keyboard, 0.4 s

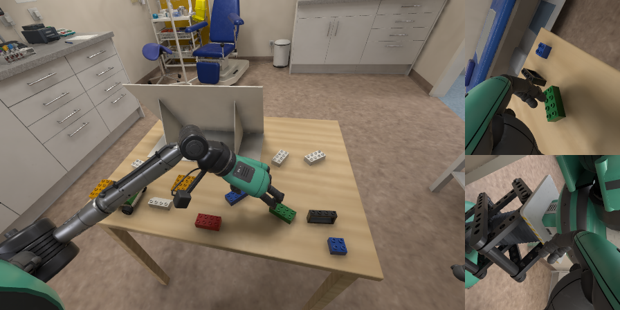R 212 249 26, -43 88 21, -44 0 -90, 76, tips 15 1 124, 24 92 125, 6 92 125, -10 40 66, -21 39 60. L 28 412 290, 15 94 32, -90 0 43, 79, tips 15 0 124, 24 -94 125, 6 -94 126, -10 -40 66, -22 -39 59. Base. Head 20 32. Camera 489, -5 68 73, 100 7 0

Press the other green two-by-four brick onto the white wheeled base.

L> d52 f13 s9 i6 e12 l3 x1
